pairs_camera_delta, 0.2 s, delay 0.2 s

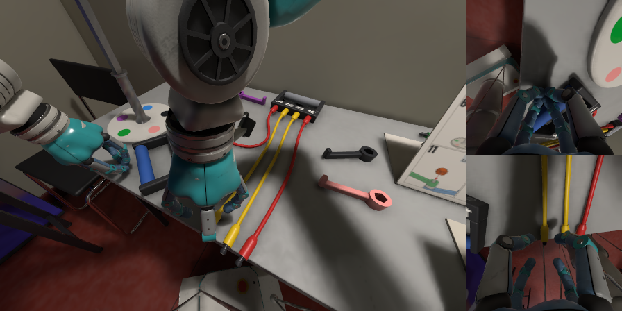R -39 82 239, -7 74 67, 17 67 -72, 46, tips 0 -30 123, 30 0 123, 0 30 123, -30 0 123. L -252 20 353, 25 48 84, -49 -69 54, 4, tips 0 9 123, 7 0 123, 0 -8 125, -4 0 120. Base. Head -8 48. Camera 296, 0 -67 -74

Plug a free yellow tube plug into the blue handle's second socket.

R: position x=+9 y=+19 z=+33 rotation rx=-0.1 ry=+0.3 rz=+0.4 grip=+1 thumb thumb_x=+0 thumb_y=-1 thumb_z=+0 index index_x=+0 index_y=+0 index_z=+0 middle middle_x=+0 middle_y=+1 middle_z=+0 ring ring_x=+0 ring_y=+0 ring_z=+0 | L: position x=+0 y=+0 z=+0 grip=-4 thumb thumb_x=+0 thumb_y=-3 thumb_z=-2 index index_x=-7 index_y=+0 index_z=-3 middle middle_x=+0 middle_y=+9 middle_z=-4 ring ring_x=+0 ring_y=+0 ring_z=+0 | base forward=+0 left=+0 turn_left=+0.0 | head pan=+0.1 tilt=+0.0
